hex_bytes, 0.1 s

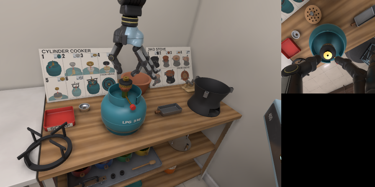R -31 257 595, 0 100 0, 98 0 -19, 36, tips 0 -31 176, 30 119 162, 0 28 178, -30 119 162. Camera 552, 6 52 85, 99 -11 0

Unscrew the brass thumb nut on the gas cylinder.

7FF7FC81D8017FF882C2E8008008008008008008008008008007F280C
